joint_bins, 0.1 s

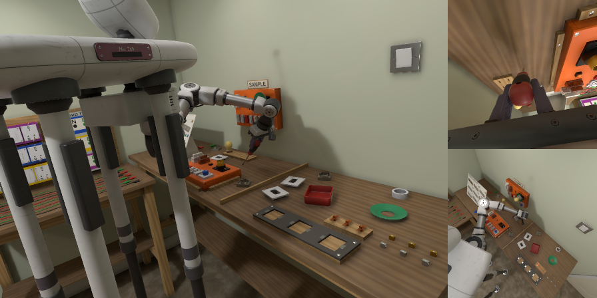R joints -26 111 101 109 94 104 -145, 716 -92 127, 24 55 -80, -92 39 0, 32. Torso joints 645. Base. Camera -395 -673 465, 80 54 -26, 53 -84 -13

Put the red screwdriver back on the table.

134 123 133 128 131 127 121 49 128 128 128 128
